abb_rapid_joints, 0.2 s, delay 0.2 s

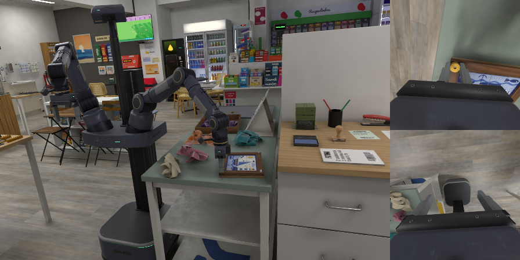R joints -47 35 -18 83 -7 74 34, 445 5 306, 0 0 -100, 0 -100 0, 110. L joints 67 47 8 62 -19 55 -132, 308 698 42, -1 -1 -100, -98 -20 1, 22. Torso joints 557. Base. Camera 1420 985 576, -90 -33 -28, -32 95 -8
T_ROB_R: MoveAbsJ [-46.6,35.2,-17.8,82.8,-7.2,74.0,33.6], vmax, fine, tool0;
T_ROB_R: g_MoveTo 110.0;
T_ROB_L: MoveAbsJ [67.0,46.7,8.2,62.4,-18.8,54.8,-131.8], vmax, fine, tool0;
T_ROB_L: g_MoveTo 22.4;
Set_torso [556.9];
Set_base [0.0,0.0,0.0];

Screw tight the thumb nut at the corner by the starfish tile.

T_ROB_R: MoveAbsJ [-46.6,35.1,-17.8,82.8,-7.2,74.0,33.6], vmax, fine, tool0;
T_ROB_L: MoveAbsJ [69.2,46.5,12.6,63.1,-22.8,54.8,-151.5], vmax, fine, tool0;
T_ROB_L: g_MoveTo 16.4;
Set_base [0.1,0.0,0.0];
